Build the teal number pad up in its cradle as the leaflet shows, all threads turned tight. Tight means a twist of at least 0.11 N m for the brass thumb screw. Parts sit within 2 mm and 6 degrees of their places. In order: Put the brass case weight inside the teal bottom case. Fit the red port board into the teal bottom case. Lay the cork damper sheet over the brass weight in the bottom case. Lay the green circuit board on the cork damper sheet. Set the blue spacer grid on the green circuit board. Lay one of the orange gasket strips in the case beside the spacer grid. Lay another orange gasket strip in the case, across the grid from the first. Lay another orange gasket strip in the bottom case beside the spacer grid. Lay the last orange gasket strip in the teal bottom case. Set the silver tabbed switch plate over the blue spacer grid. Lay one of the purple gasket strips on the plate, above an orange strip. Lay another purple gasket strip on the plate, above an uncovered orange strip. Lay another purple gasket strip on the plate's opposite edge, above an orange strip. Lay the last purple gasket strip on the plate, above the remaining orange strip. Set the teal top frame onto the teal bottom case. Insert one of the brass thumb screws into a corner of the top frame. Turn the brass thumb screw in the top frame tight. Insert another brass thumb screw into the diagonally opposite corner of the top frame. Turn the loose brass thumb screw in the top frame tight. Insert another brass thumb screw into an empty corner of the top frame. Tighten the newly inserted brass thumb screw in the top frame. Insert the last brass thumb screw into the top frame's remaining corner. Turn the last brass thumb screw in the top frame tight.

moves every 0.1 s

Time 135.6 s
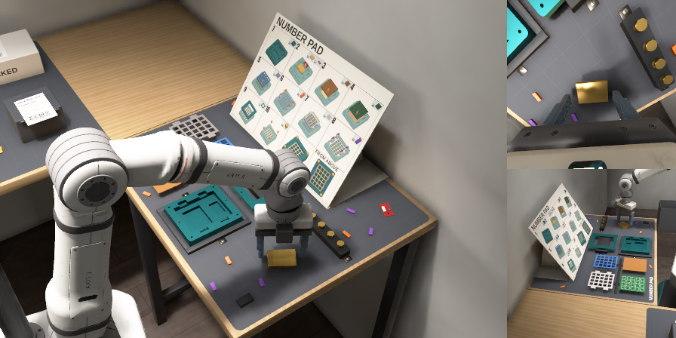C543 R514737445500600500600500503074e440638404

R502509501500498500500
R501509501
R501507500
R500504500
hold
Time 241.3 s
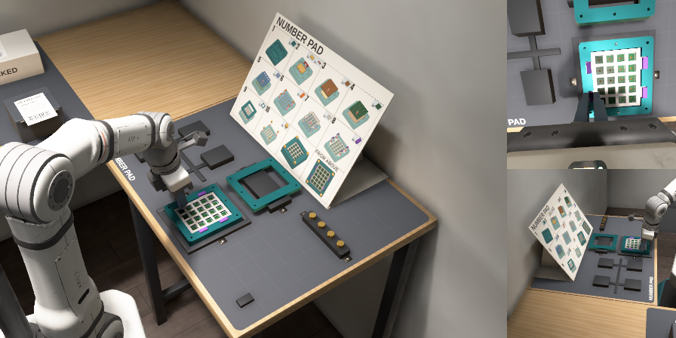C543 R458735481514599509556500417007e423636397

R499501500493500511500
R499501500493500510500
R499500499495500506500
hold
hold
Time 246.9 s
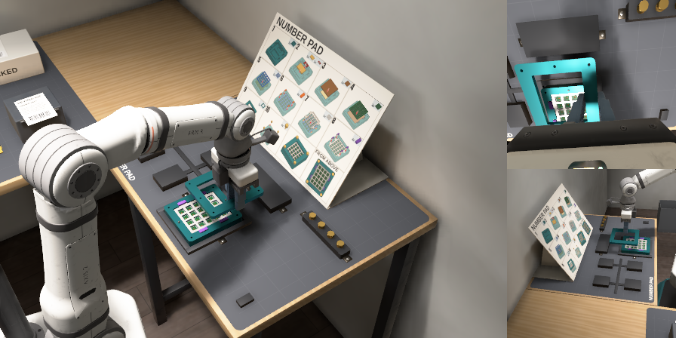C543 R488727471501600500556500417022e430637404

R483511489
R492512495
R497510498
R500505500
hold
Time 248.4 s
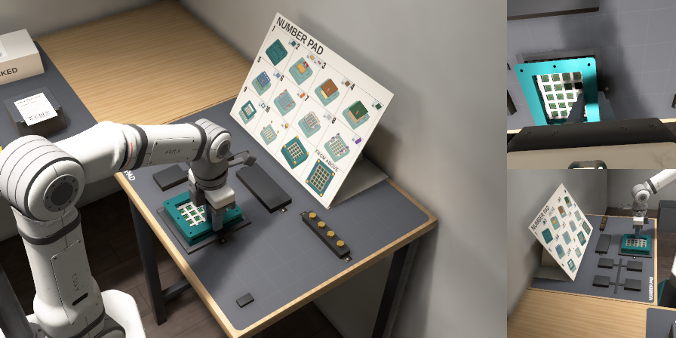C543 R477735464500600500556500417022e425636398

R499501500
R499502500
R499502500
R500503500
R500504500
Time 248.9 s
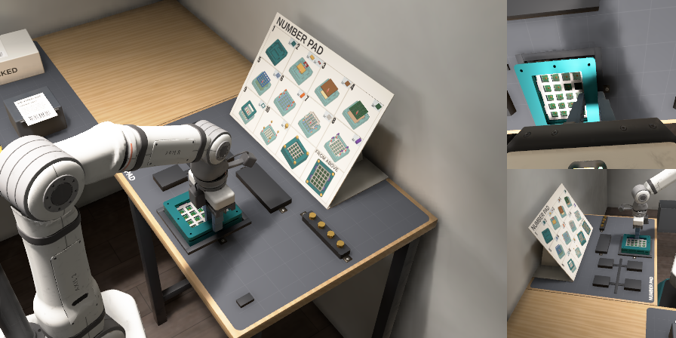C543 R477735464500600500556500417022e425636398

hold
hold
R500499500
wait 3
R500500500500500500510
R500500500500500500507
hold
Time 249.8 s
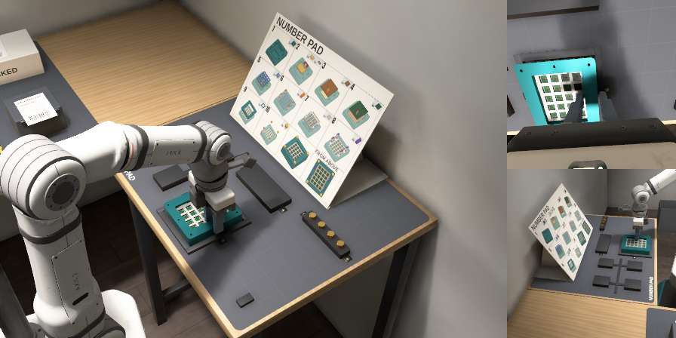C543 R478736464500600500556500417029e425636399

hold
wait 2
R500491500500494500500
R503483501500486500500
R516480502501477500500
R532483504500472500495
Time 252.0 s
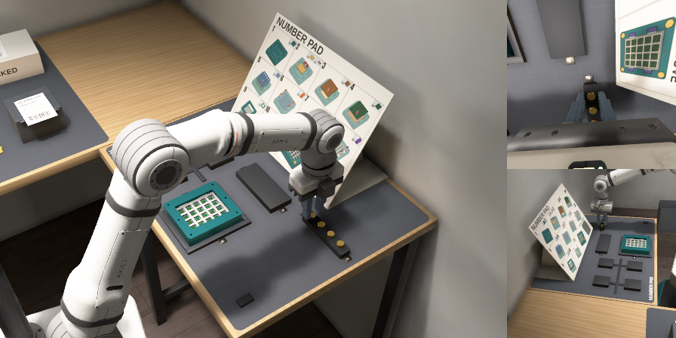C543 R532735471500600500584500554024e459647420

hold
R500504500
R500508500500500501500
R500508500
R500505500
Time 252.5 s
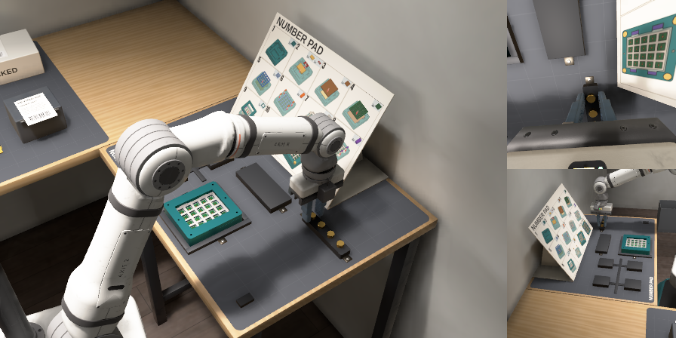C543 R532737471499600500584500554024e460647421

hold
hold
R500500500500500500483
hold
hold
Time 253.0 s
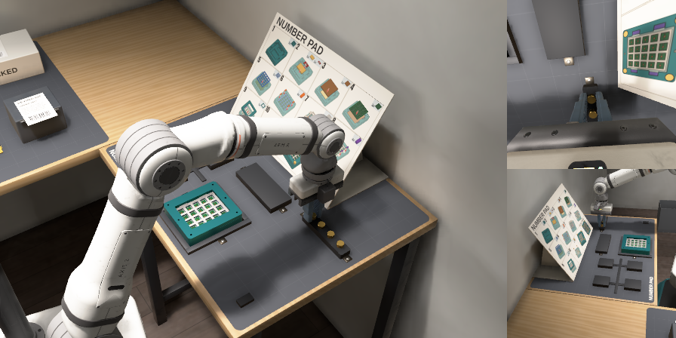C543 R532738471499600500584500554015e460647421

hold
hold
hold
R500491499
R500482499
R499476499500504499500
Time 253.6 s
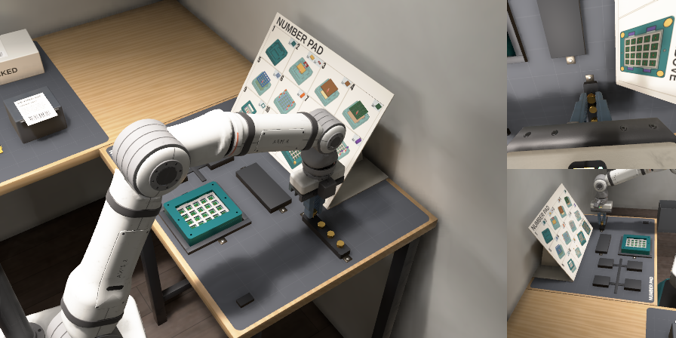C543 R532733471499600500585500553014e460647420

R495475498500510500500
R481478497500516500500
R468482496500520500500
R458489498500522500500
R455495501500523500500
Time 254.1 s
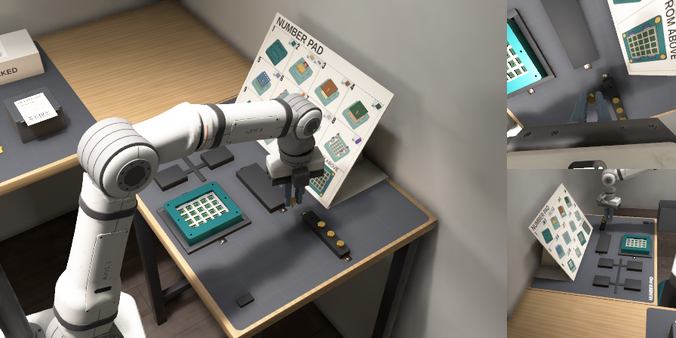C543 R518724470500600501597500523014e449642415

R453499503500523500500
R453499503500522501500
R455500502500522501500
R458502503500523500500
R467505503500523500500
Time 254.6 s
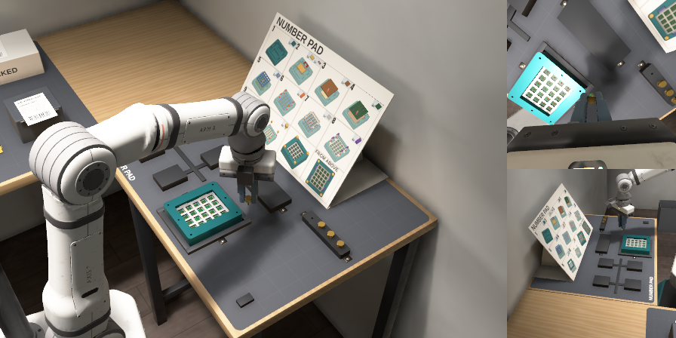C543 R496724472501600500599499486014e434637407

R477508502500521501500
R489510501500515501500
R496508500500508500500
R500505500
R500502500
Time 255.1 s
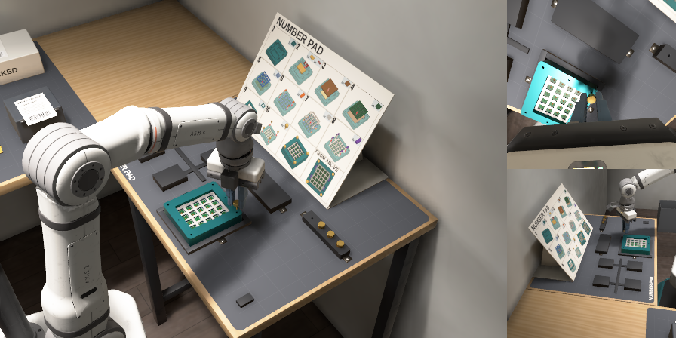C543 R490728472500600500593500464014e432637406

hold
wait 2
R500502499
R500504498
R501504499
R500503500
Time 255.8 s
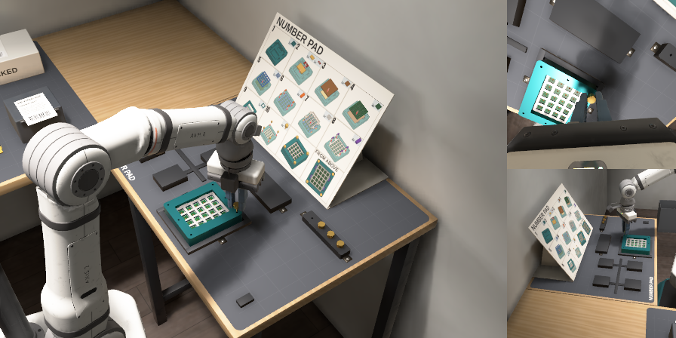C543 R490730472500600500593500464014e433637406

R500504500
R500505500
R500505500
R500505500
R500505500
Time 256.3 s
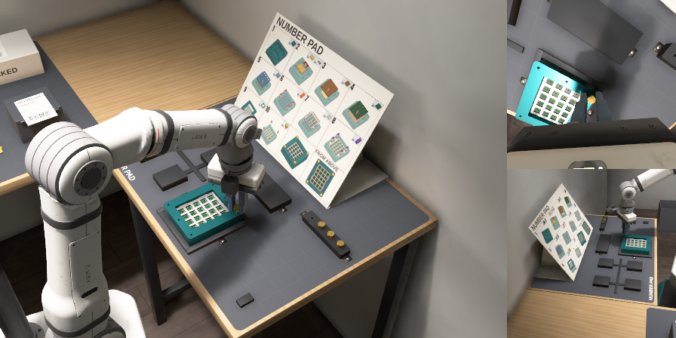C543 R490732472500600500593500464014e433637407

hold
R500500500
hold
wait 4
R500500500500504500500
R500500500500523500500
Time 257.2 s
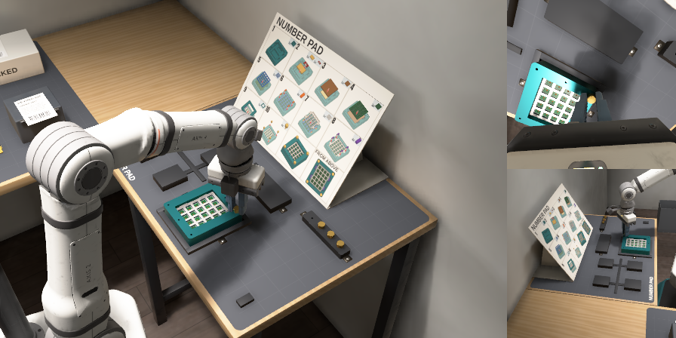C543 R490733472500600500591500459014e433637407

R500500500500543500500
R500500500500554500500
R500500500500556500500
R500500500500556500500
R500500500500556500500
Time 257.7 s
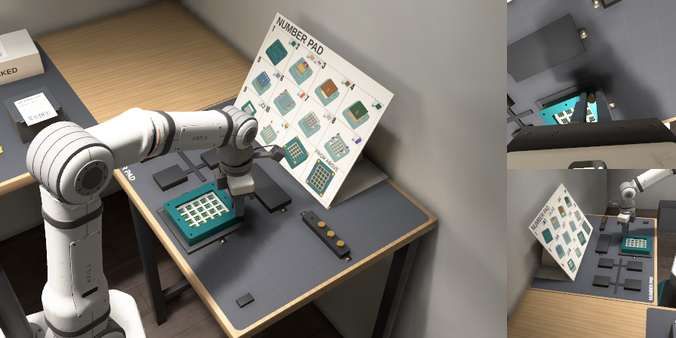C543 R490733472500600500517500402014e434637407

R500500500500557500500
R500500501500557500500
R500500501500557500500
R500500501500556500500
R500500501500556500500
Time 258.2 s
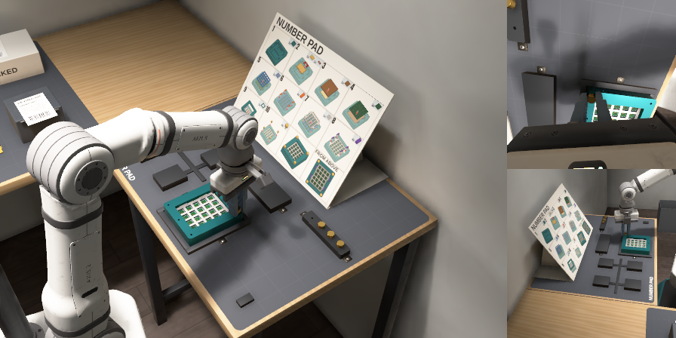C543 R490733472500600500425500434014e434637407

R500500501500557500500
R500500501500557500500
R500500501500557500500
R500500501500557500500
R500500501499553500510
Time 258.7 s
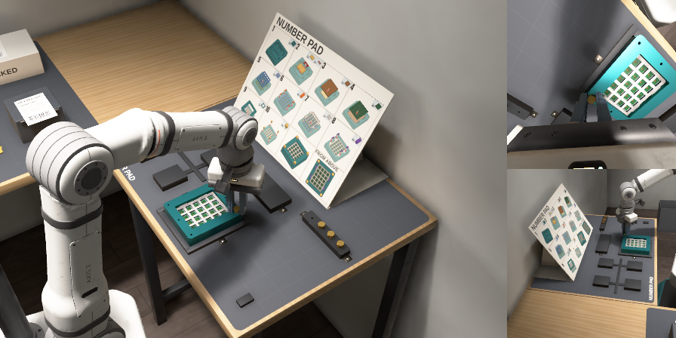C543 R490733472500600500405500531014e433637407

R501500501499533500507
R501500501500513499500
hold
R499500500500496500500
R500500500500476500500
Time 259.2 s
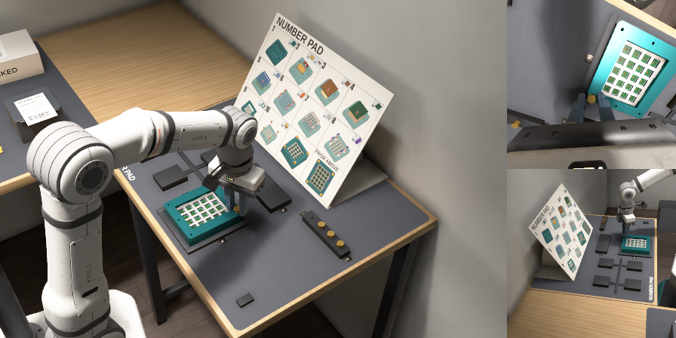C543 R490733472500600500410500544021e434637408

R500500500500455500500
R500499500500445501500
R500499500500443501500
R500500500500442500500
R500500500500442500500
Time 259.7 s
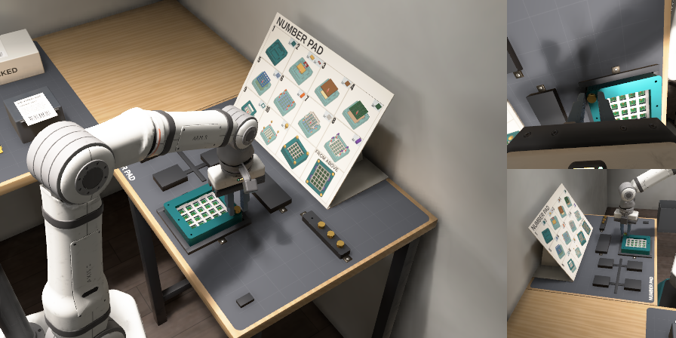C543 R490733472500600500414500448021e434637408

R500500500500442500500
R500500500500442501500
R500500500500442501500
R500500500500443501500
R500500500500443500500
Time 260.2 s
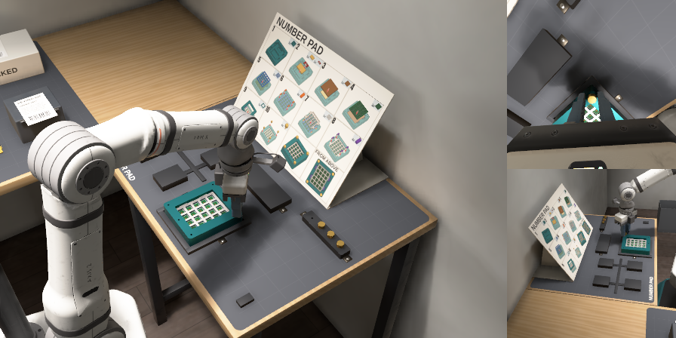C543 R490733472500600500502500400021e434637408

R500500500501442500500
R500500500500442500500
R500500500500443500500
R500499500500443501500
R500499500500442501500
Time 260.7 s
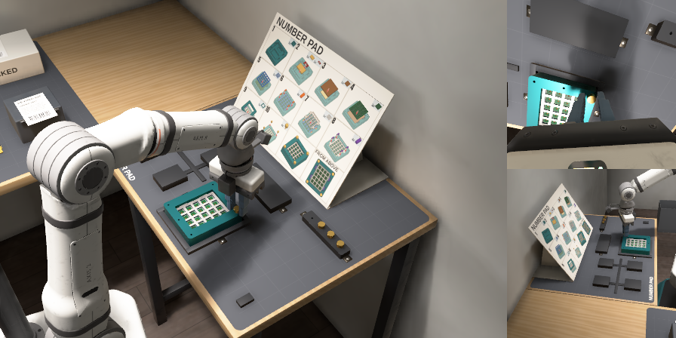C543 R490733472500600500582500442021e434637408

R500500500500442500500
R499500500500442500500
R500500500500442500500
R500500500500442500500
R500500500500443500500
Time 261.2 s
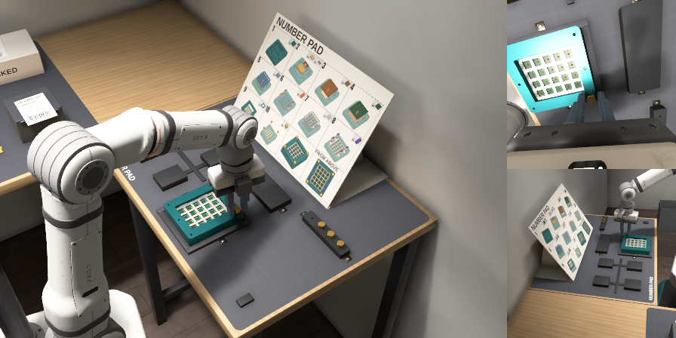C543 R490733472500600500586500552021e434637408

R500500500500443500500
R500500500500442501500
R500500499500442501500
R500499500501443500500
R500499500501443500500
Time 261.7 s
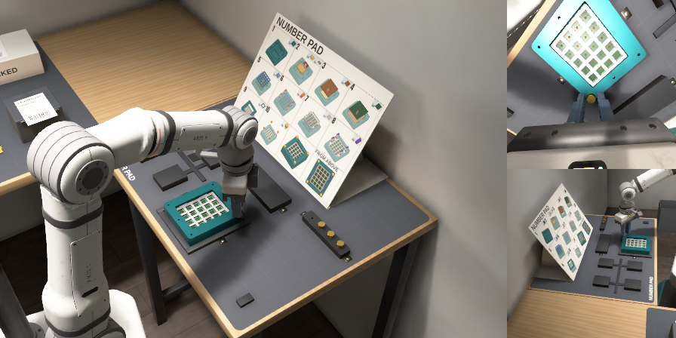C543 R490733472500600500509500600021e434637408

R500500500500442500500
R500500500500446500500
R500500500500465500500
hold
hold
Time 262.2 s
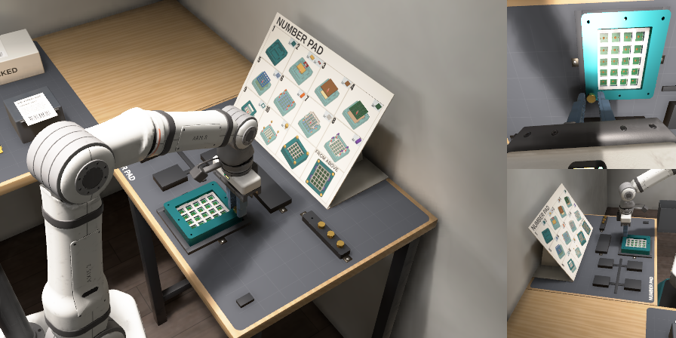C543 R490733472500600500440500580021e434637408

R500500500500500500486
hold
hold
hold
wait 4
R500500500500524500500
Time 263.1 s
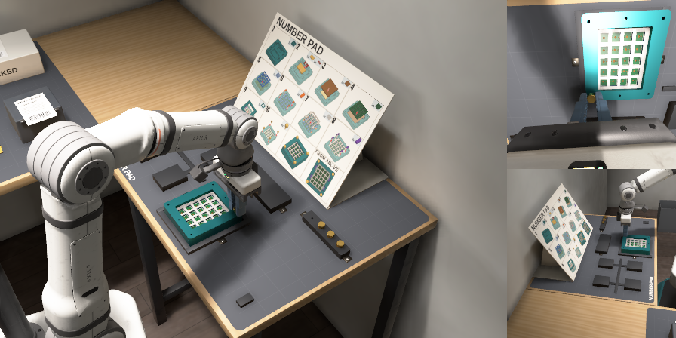C543 R490733472500600500440500580014e434637408

R500500500500547500500
R500500500500557500500
R499500500500557500500
R499500500500557500500
R499500501500558500500
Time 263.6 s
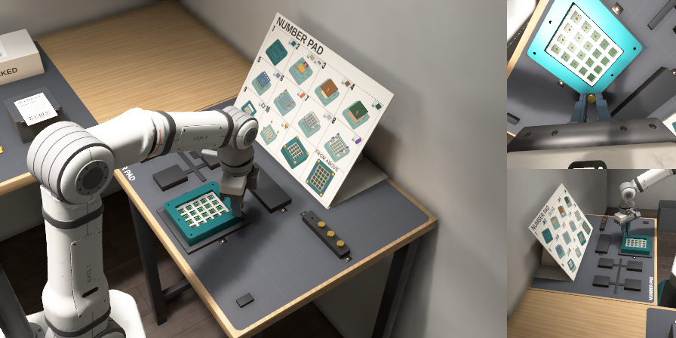C543 R490733472500600500530500595014e434637408

R499500501500558500500
R500500501500558500500
R500500501500558500500
R500500501500557500500
R500500501499557499500
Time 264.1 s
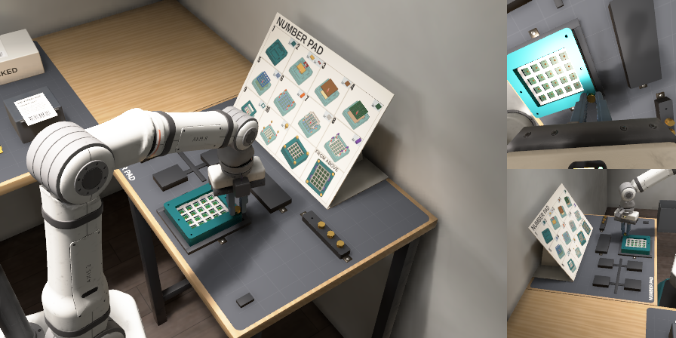C543 R490733472500600500598500521014e434637407

R500500501499558499500
R500500501500558500500
R501500501501558500500
R501500501500558499500
R501500501500557499500
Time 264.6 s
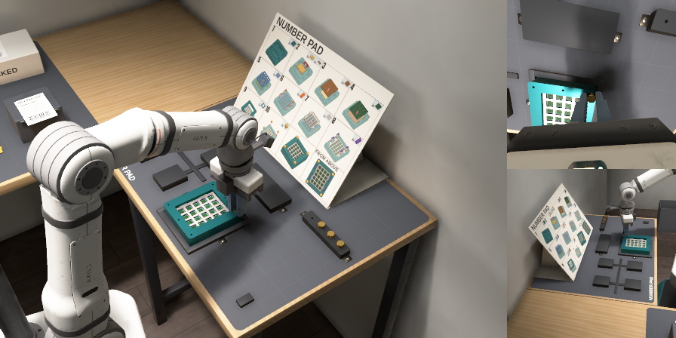C543 R490733472500600500567500426014e434637408

R501500501500557499500
R501500501500558499500
R501500501500558499500
R501500500500558499500
R501500500500558499500
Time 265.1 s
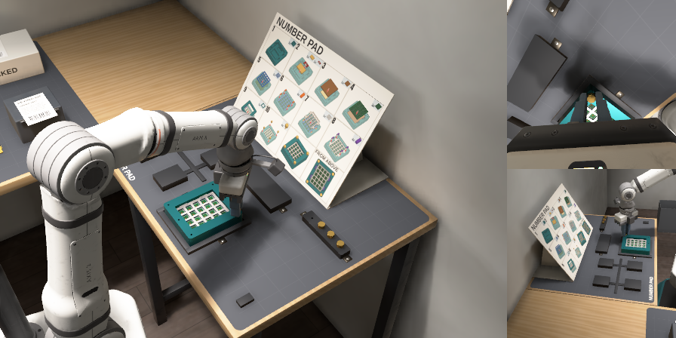C543 R490733472500600500470500405014e434637408

R501500500500558499500
R501500500500557499500
R501500500500557500500
R501500500500558500500
R501500499500558499500
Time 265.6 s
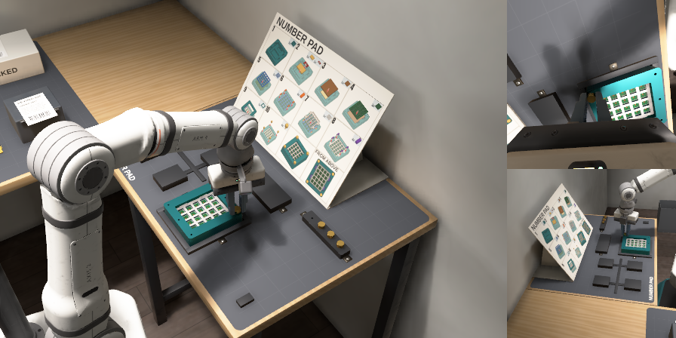C543 R490733472500600500402500479014e434637408

R501500499499558499500
R500500499499554500510
R500500499500534500507
R500500499500513500500
R500499500
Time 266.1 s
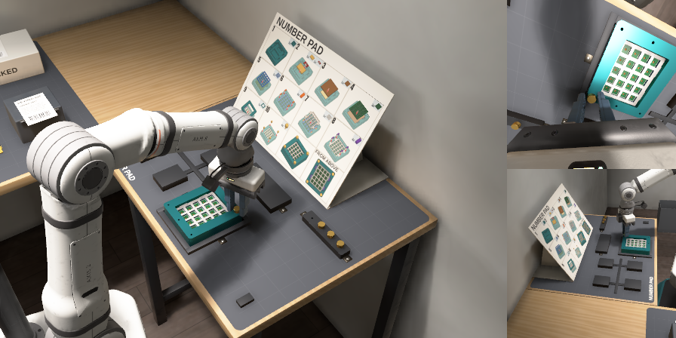C543 R490733472500600500413500549021e434637408

R500500501499496500500
R500500500500476500500
R500500500500456500500
R500499500500445500500
R500500500500442500500
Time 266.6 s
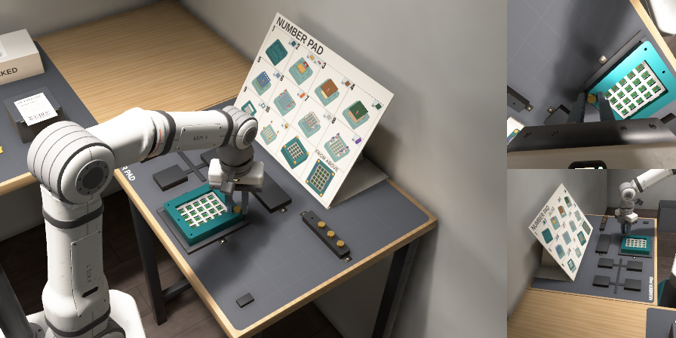C543 R490733472500600500400500498021e434637408

R500500500500442500500
R500500500500443501500
R500500500500443501500
R500500500500442501500
R500499500501442500500
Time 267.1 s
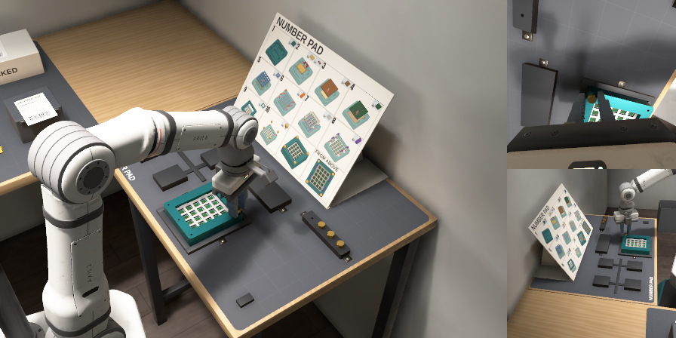C543 R490733472500600500442500418021e434637408

R500499500501442500500
R500500499500442500500
R500500500500443500500
R500500500500443501500
R500500500500442500500
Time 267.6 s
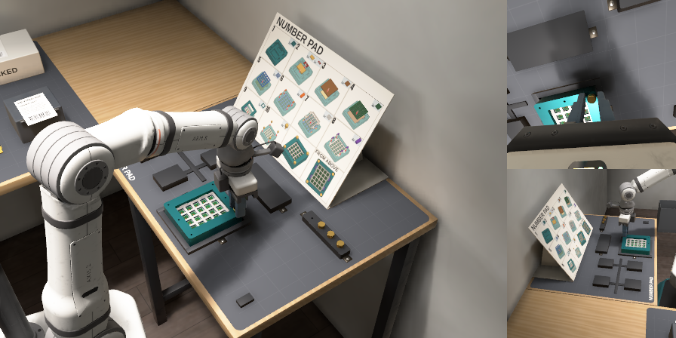C543 R490733472500600500551500414021e434637408

R500500500500442500500
R499500500500442500500
R500500500500443500500
R500500500500443500500
R500499500500442500500
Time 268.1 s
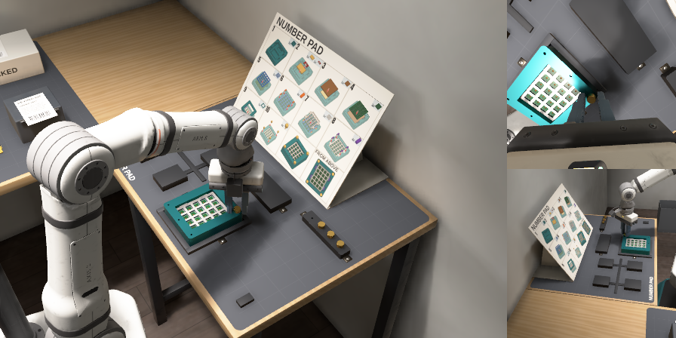C543 R490733472500600500600500501021e434637408

R500500500500442500500
R500500500500442500500
R500500500500442500500
R500500500500443500500
R500500500500443500500
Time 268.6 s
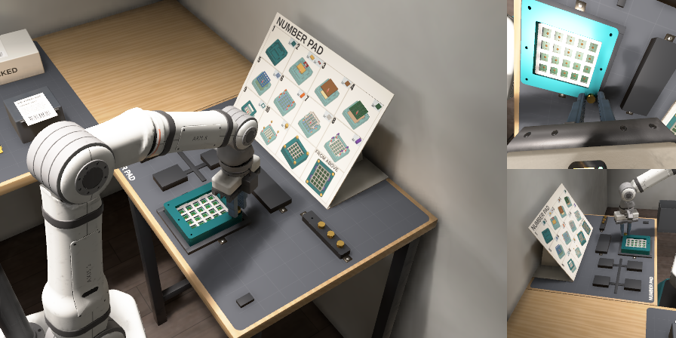C543 R490733472500600500549500587021e434637408

R500500500500442500500
R500499500500442501500
R500499500500442501500
R500500500500446500500
R500500500500466500500
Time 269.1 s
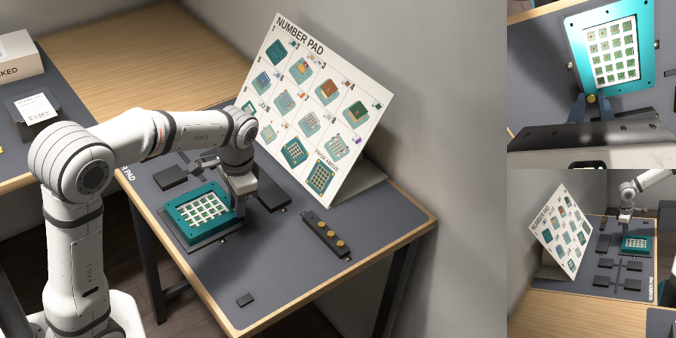C543 R490733472500600500450500587021e434637408

R500500500500487500500
hold
R500500499500500500486
hold
hold
